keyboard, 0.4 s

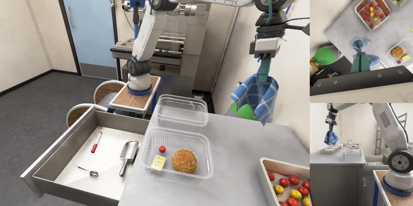R 357 181 432, 19 97 -17, -66 0 -75, 4. Camera 655, 3 56 83, 100 -5 0

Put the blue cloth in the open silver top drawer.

> a82 f3 w2 q4 z2
